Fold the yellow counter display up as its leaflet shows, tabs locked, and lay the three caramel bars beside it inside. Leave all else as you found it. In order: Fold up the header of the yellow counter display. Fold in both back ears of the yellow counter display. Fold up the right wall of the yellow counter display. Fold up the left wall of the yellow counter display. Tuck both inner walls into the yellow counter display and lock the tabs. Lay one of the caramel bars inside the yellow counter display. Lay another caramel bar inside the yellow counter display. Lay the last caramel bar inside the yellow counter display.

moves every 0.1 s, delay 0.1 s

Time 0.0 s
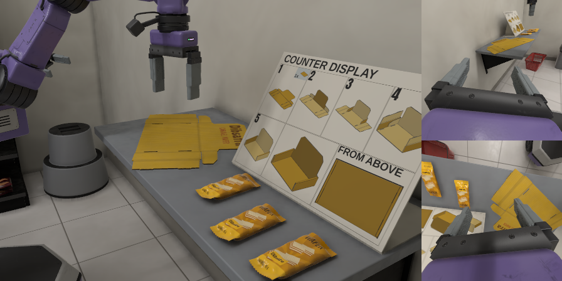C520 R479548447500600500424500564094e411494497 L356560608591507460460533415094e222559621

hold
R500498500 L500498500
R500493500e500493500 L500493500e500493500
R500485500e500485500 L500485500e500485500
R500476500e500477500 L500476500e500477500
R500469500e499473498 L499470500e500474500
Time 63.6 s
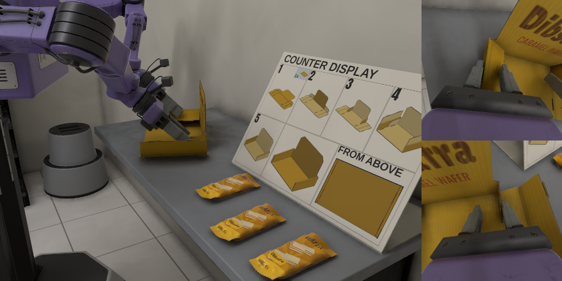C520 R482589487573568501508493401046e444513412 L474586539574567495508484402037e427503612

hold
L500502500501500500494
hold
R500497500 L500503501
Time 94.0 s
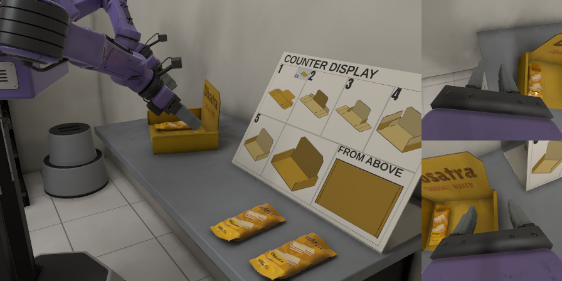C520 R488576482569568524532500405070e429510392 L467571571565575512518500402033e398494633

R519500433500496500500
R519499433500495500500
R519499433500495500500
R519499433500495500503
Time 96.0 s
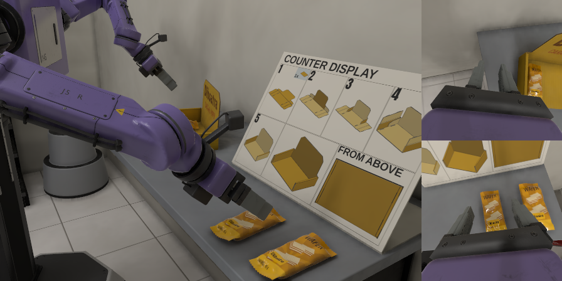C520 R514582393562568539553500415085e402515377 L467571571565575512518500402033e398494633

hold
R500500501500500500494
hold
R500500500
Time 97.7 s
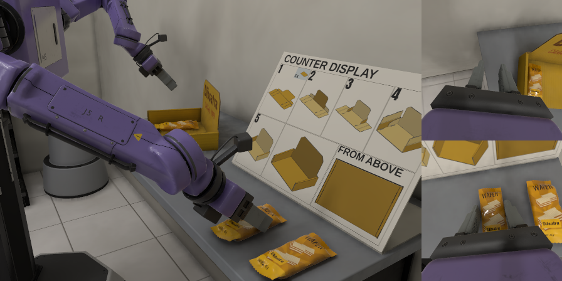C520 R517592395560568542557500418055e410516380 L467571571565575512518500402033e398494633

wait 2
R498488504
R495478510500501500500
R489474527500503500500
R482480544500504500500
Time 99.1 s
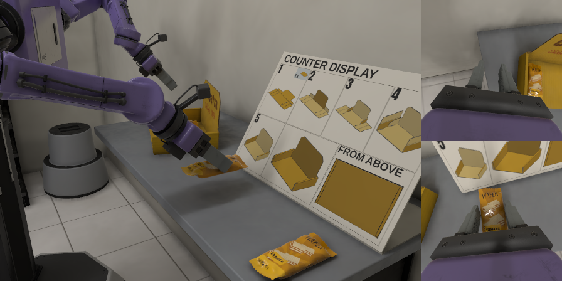C520 R500579436565568533545500411055e397515376 L467571571565575512518500402033e398494633

R475490560500506500500
R475491561501506500500
R476491561501506500500
R476492561501506500500
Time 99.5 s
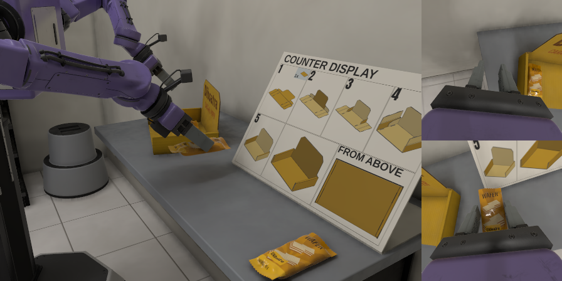C520 R492576456567568528538501407055e407512379 L467571571565575512518500402033e398495633

R477493562500506500500
R477494563500506500500
R479495563500506500500
R481497563500506500500
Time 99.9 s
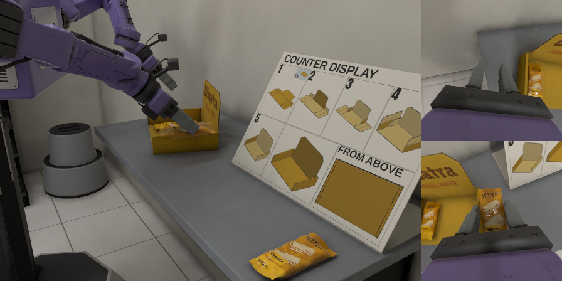C520 R484574477569568523531501405055e427506391 L467571571565575512518500402033e398495633

R483499564500506500500
R485501565500506500500
R487503566500505500500
R490505562500504500500
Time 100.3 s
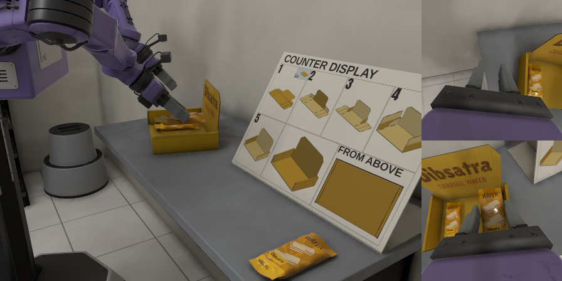C520 R479574498571568517523500403055e445503415 L467571571565575512518500402033e398495633

R493504544
R496502523500501500500
hold
hold
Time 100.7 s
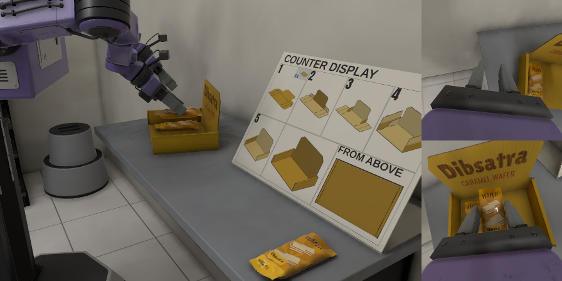C520 R477575513571568515521500402055e450503428 L467571571565575512518500402033e398495633

hold
hold
hold
R502514500
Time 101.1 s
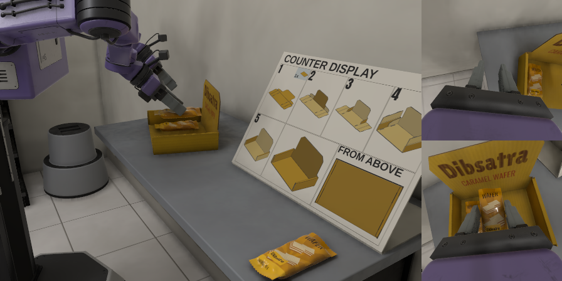C520 R477575512571568515521500402055e450503428 L467571571565575512518500402033e398495633

R503527500500501500500
R503537499
R502536500
R501529500
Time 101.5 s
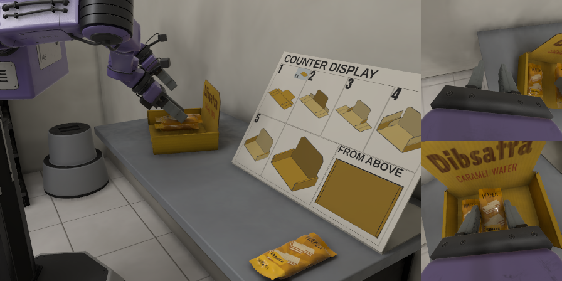C520 R478583512572568514520500402055e451509431 L467571571565575512518500402033e398495633

R500522500500500500515
R500512500500500500508
R500507499500500500500
hold
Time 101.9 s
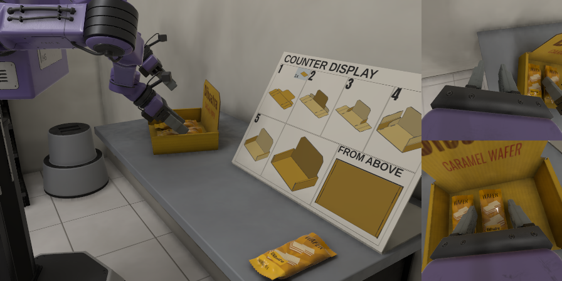C520 R478590512572568514520500402062e451512432 L467571571565575512518500402033e398495633

hold
hold
R500478499
R501459497
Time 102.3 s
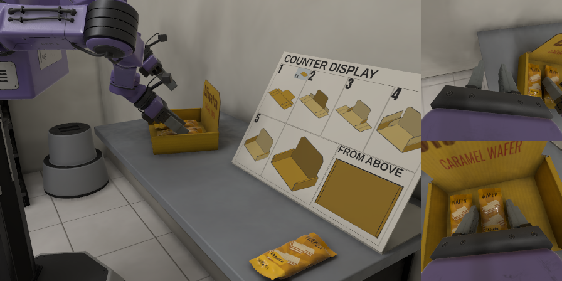C520 R478590512572568514520500402063e451512432 L467571571565575512518500402033e398495633

R505451485500499500500
R510463471500499500505
R516480454500498500500
R521491443500498500500
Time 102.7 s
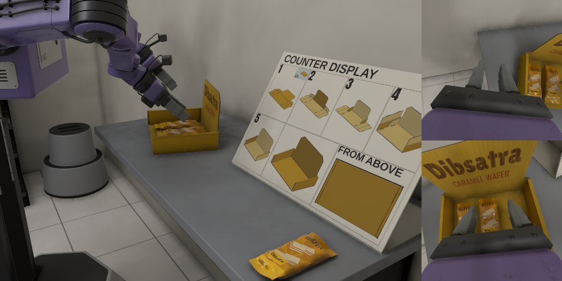C520 R481576505571568515521500402068e447504420 L467571571565575512518500402033e398495633

R523498436500497500500
R523500434500497500500
R523500435500497500500
R523499435500498500505
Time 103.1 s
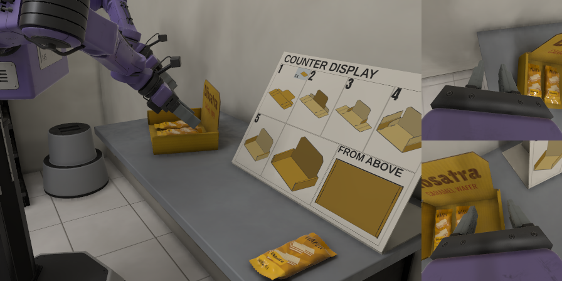C520 R488576486571568518524500403068e437505402 L467571571565575512518500402033e398495633

R523499435500498500500
R523500434500497500500
R523500434
R523500435500497500500
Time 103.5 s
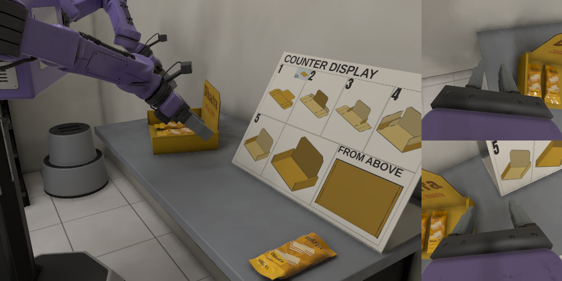C520 R496576461570568521528501404073e416509383 L467571571565575512518500402033e398495633

R523499435
R523499435500497500504
R523499435500497500500
R523500435500497500500
